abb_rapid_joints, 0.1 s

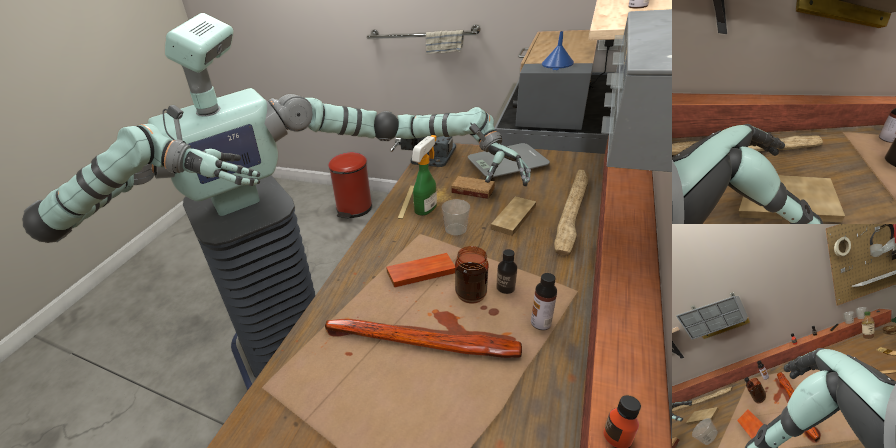R joints 79 61 -38 114 -114 62 -101, 470 -23 395, -9 88 -47, 100 7 -6, 81, tips 13 -10 103, 18 89 104, 3 90 105. L joints 16 65 18 55 110 -62 31, 500 657 107, 51 -56 -65, -73 -68 1, 81, tips 13 9 104, 18 -87 105, 3 -88 105. Torso joints 291. Camera 1293 -166 783, -77 29 -57, 45 88 -15
T_ROB_R: MoveAbsJ [79.5,60.9,-38.3,114.1,-114.2,62.0,-100.8], vmax, fine, tool0;
T_ROB_R: g_MoveTo 80.6;
T_ROB_R: Set_thumb [12.6,-10.3,103.3];
T_ROB_R: Set_index [17.8,89.0,104.3];
T_ROB_R: Set_middle [3.4,89.6,105.3];
T_ROB_L: MoveAbsJ [15.6,64.8,18.2,54.9,109.8,-62.0,30.8], vmax, fine, tool0;
T_ROB_L: g_MoveTo 80.6;
T_ROB_L: Set_thumb [12.6,9.1,103.7];
T_ROB_L: Set_index [17.8,-87.3,104.9];
T_ROB_L: Set_middle [3.4,-87.8,105.2];
Set_torso [290.7];

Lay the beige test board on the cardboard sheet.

T_ROB_R: MoveAbsJ [79.4,60.9,-38.2,114.3,-114.1,62.0,-100.7], vmax, fine, tool0;
T_ROB_L: MoveAbsJ [24.6,63.8,13.2,44.5,105.8,-63.0,23.9], vmax, fine, tool0;
T_ROB_L: Set_thumb [12.8,9.2,103.8];
T_ROB_L: Set_index [17.8,-87.3,105.0];
T_ROB_L: Set_middle [3.4,-87.5,105.3];
